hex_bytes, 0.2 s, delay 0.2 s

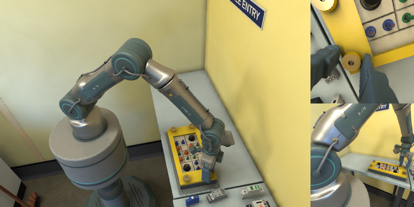R 133 913 563, 0 100 0, 48 0 88, 38. Base. Camera 973, -7 67 74, 99 11 0

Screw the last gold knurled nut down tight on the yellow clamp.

8627E98008017FF246932800800800
